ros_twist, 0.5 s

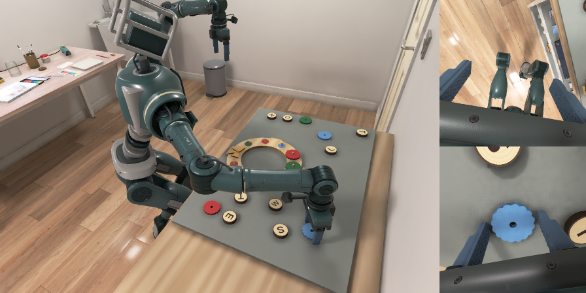R 314 -690 28, 1 0 -100, 37 93 0, 67. L 397 127 294, 0 0 -100, 0 -100 0, 110. Base. Camera -98 -1064 760, 28 74 -62, 91 -40 -7

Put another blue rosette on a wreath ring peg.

right_twist: {linear: {x: 0.000, y: 0.000, z: -0.001}, angular: {x: 0.00, y: 0.00, z: 0.00}}
right_gripper: {position: 0.051}
left_twist: {linear: {x: 0.000, y: 0.000, z: 0.000}, angular: {x: 0.00, y: 0.00, z: 0.00}}
left_gripper: {position: 0.110}
cmd_vel: {linear: {x: 0.000, y: 0.000}, angular: {z: 0.000}}
